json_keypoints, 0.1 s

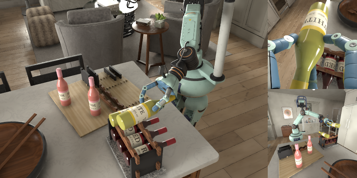R 579 526 340, 84 31 -45, 4 -86 -51, 54, tips 0 -40 146, 30 15 145, -28 17 145. Base. Camera 928 1139 954, -34 -73 -60, -90 43 -2
{"arm": {"points": [478.6, 489.4, 394.4, 577.8, 558.1, 359.3, 580.8, 494.1, 321.4], "thumb": [0.0, -39.7, 146.0], "index": [29.6, 15.3, 145.1], "middle": [-28.1, 16.7, 145.4]}, "base": [0.0, 0.0, 0.000]}

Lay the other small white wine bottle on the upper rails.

{"arm": {"points": [466.6, 497.0, 355.8, 570.1, 552.5, 316.9, 573.9, 497.6, 294.3], "thumb": [-1.0, -4.7, 131.0], "index": [13.6, -5.7, 136.1], "middle": [0.8, -14.2, 122.5]}}
